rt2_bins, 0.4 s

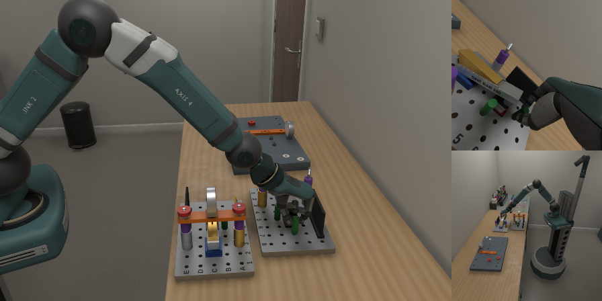R 636 -206 62, 6 -2 -100, 93 -36 6, 2, tips 15 34 124, 16 60 125, 7 44 63. Base. Camera 214 -742 596, 37 81 -46, 90 -43 -2

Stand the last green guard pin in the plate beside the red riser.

0 128 128 124 128 128 128 255 128 128 128 128 128 128 128 128 128 128 128 128
